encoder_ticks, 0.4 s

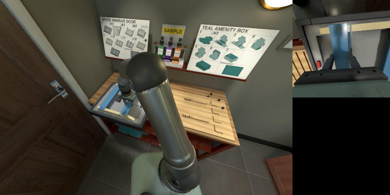R joints -40 29 -13 107 9 45 45, 467 249 104, 0 0 -100, 37 93 0, 46. Torso joints 468. Base. Camera 10 145 697, 65 -4 -75, -6 -100 0
1588,2376,1903,3263,2146,2564,2558,46,468,0,0,2048

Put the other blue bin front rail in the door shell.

1580,2402,1907,3234,2149,2566,2571,36,468,0,0,2048
